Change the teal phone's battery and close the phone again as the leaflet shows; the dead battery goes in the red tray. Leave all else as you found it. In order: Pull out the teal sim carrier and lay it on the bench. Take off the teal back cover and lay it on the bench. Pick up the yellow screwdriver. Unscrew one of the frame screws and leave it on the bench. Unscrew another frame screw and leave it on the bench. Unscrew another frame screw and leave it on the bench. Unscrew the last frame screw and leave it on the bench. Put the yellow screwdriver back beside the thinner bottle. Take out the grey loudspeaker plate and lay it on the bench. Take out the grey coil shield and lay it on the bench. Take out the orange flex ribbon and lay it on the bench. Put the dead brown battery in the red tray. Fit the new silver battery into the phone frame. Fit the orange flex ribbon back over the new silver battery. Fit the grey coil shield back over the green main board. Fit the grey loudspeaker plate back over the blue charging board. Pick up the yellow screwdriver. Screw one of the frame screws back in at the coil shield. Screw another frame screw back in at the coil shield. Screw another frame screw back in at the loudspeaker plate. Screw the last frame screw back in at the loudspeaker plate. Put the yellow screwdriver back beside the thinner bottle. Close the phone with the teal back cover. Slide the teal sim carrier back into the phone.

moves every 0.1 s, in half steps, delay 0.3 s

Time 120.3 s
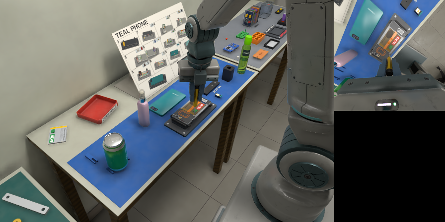C541 R528631409500600500599500484014e553512351

R502500499500626497500
R500500497500626500500
R500500500500626500500
R502500499500626500500
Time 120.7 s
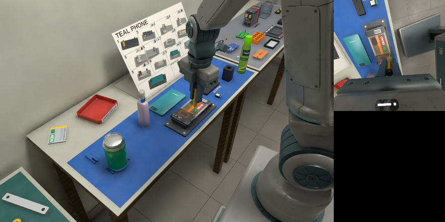C541 R528631409500600500549500413014e549512348

R499500498499628498500
R499500498499628498500e456514477
R499500498499626498500
R499502498500618497500e419534461
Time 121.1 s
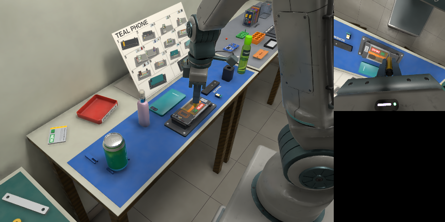C541 R528631409500600500462500407014e544514345

R500506500499576498500e423534469
R497510500500522500500e453524485
R501508502500456500500
R503506500501404502500
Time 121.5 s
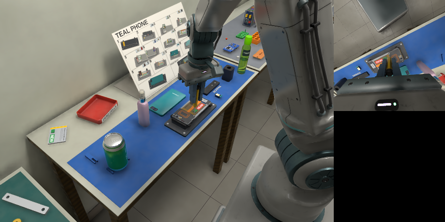C541 R528631409500600500405500468014e531519339

R501506502501376502500e561472532
R503506503501370502500
R503506503501370502500
R500506503501370502500
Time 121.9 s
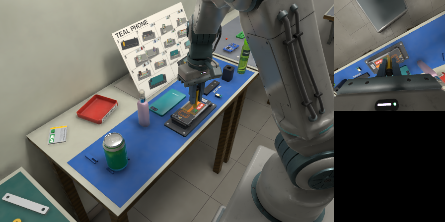C541 R528631409500600500424500435014e536517342

R500506503501370502500
R500506503501370502500
R500506503501370502500
R498506501501370502500
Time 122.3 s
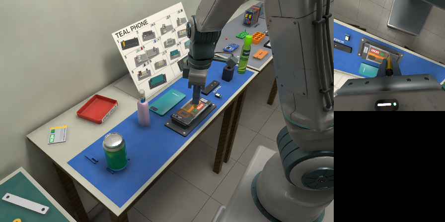C541 R528632409500600499514499401014e545514346

R498506501501370502500
R498506501501370502500
R498506501501370502500
R498506501501370502500
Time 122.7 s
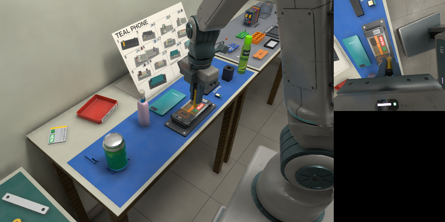C541 R528632409500600500580500440014e550512349

R497506500500370500500
R497506500500368500500
R497506500501368502500
R497506500501370502500
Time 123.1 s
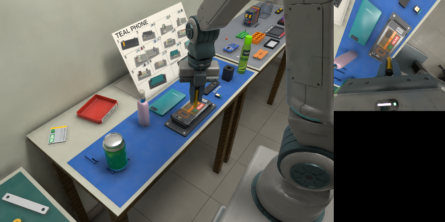C541 R528632409500600500597500524014e554512352

R499506498501370502500
R499506498501370502500
R499506498501370502500
R499506498500370500500
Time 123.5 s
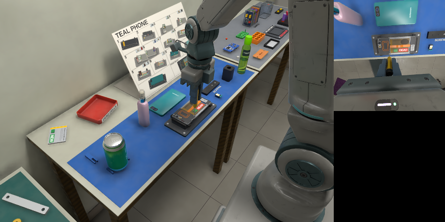C541 R527632409500600500541500591014e556512353

R500506500500370500500
R500506500498370501500
R500506500500370503500
R500506500501376502500
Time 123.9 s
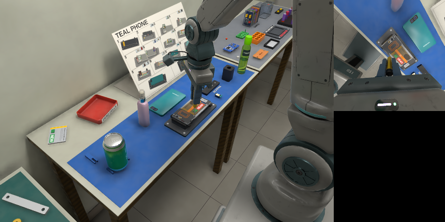C541 R527632409501600500454500589014e559511354

R500506500501418502500
hold
R500506500500492500500
hold
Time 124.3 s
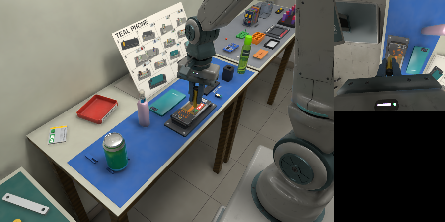C541 R528632408500600500403500524014e561511355

hold
hold
R500496500
R498490501500506500500
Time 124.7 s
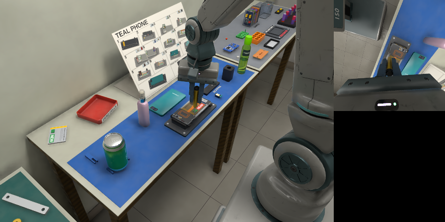C541 R528632408500600500402500519014e561511355

R498488501500548500500
R498492501500594500500
R498498501502620499500
R498500501502626499500
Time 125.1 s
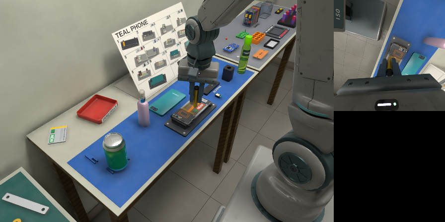C541 R528631408500600500403500523014e561511354

R498500501502626499500
R498500501500626500500
R500500503500626500500
R501500502500626500500
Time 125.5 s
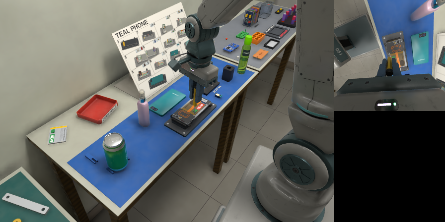C541 R527630409500600500452500588014e560511353

R501500502500626500500
R500500500499628498500e485502492
R501500502499628498500
R501500502500626500500
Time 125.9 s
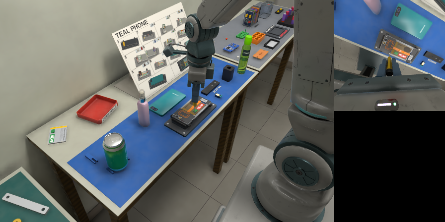C541 R527630409500600500538500593014e558511352

R501500502500626500500
R502500499500626500500
R502500499499628498500
R503500500499628498500
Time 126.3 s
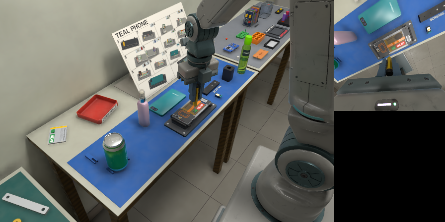C541 R528630409500600500596500528014e556512351

R501500502499626498500
R500500500502626499500e481502487
R500500497502626499500
R500500497500626500500
